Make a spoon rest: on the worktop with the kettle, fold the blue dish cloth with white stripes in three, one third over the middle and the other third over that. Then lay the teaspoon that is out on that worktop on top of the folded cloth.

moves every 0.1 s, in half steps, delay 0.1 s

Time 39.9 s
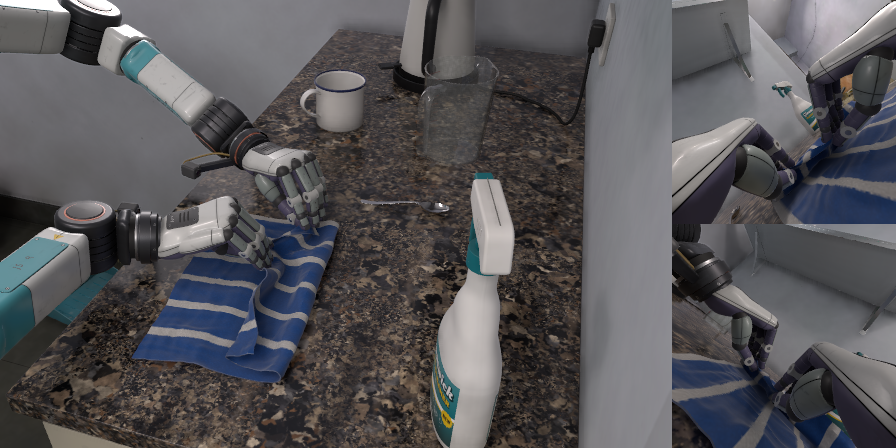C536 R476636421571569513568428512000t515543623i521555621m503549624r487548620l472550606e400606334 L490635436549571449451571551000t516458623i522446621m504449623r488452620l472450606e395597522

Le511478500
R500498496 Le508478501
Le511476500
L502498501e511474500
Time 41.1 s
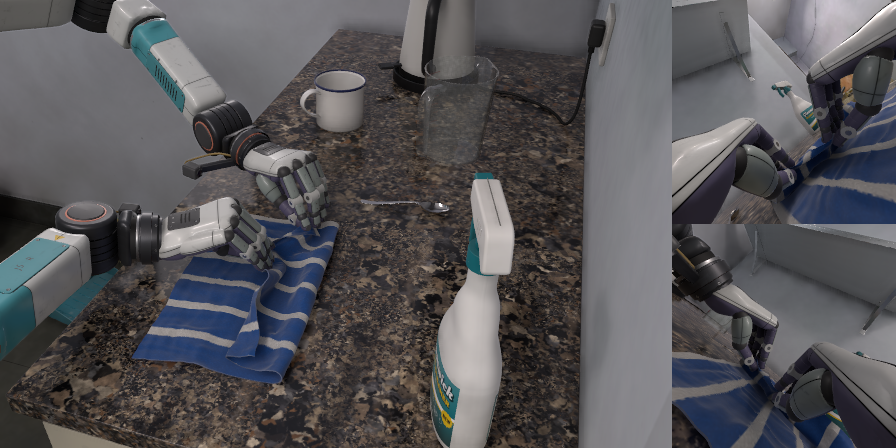C536 R476636421571569513568428512000t516543623i521555621m503549624r487548620l472550606e400606334 L490635436548571449451570551000t516458623i522446621m504449623r488452620l472450606e402581521

R496496494494500526500t499482500i500513502m501517500r500518500l501515501 L498498506516500515500t499521500i500480502m500479500r500479500l502481501
R499492497494500532500t499481501i499512501m501513500r501510499l501512500e519460501 L497498501522500521500t499521501i500483501m500488499r501486499l502486500
R500492500493500536500t499490500i500506500m501508499r501507499l501506500e522454504 L496496500525500525500t499512500i500492499m500493498r501493498l501491499e510464495
R500494500493500536500t500497500l500505500e519456507 L496496500527500525500t500504500i500498499r500494499l500493499e520444486
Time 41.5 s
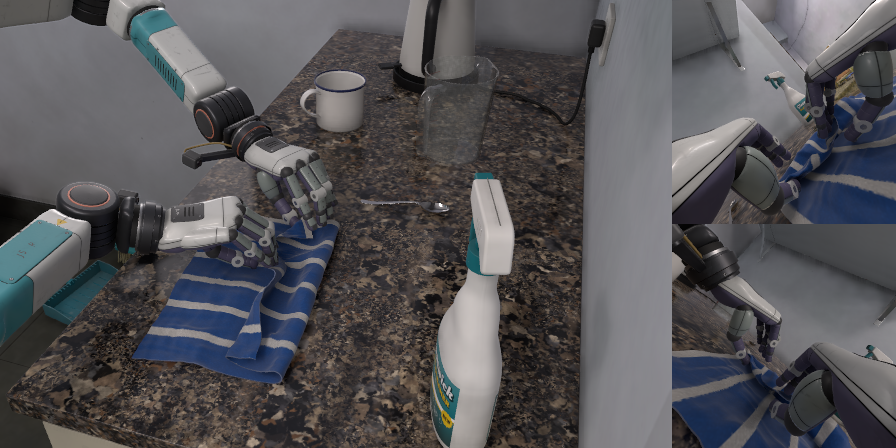C536 R475636420558581511580441513023t515529622i521568623m504565623r487566620l472567608e402601333 L490636437541581458444559558033t515476622i521427624m504429624r487430620l472430608e402578521

R498494499493500536500l500504500e509478505 L495496502527500525500e526436478
R501494498493500536500e517460513 L497498503527500525500l500498500
R501498503494500538500 L497498507529500526500
R503494503495500536500 L495496507529500526500
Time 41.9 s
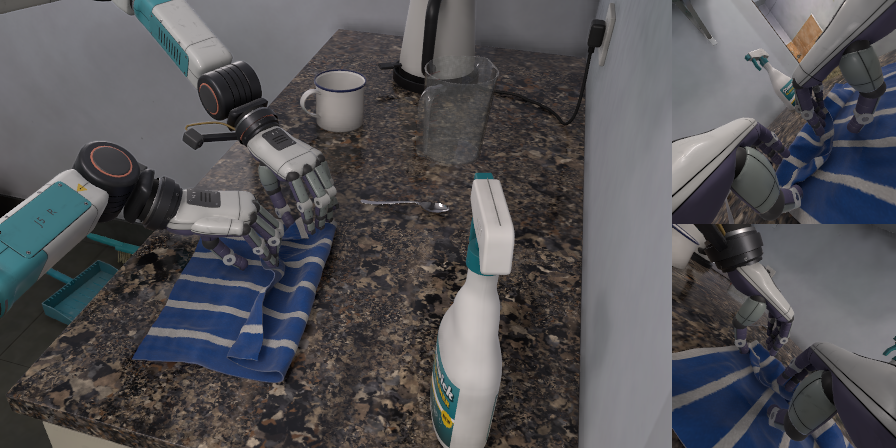C536 R474636419534594506593466516028t515526622i521569623m504569623r488570620l472572608e405593335 L488636438524594475435534568040t515480622i521425623m504425623r487425619l472423607e407567517

R502496501493500536500 L495498502527500525500
R501498498493500536500 L492500503525500524500
R495502496493500534500 L486502508525500524500
R486506492496500528500 L478506513522500521500
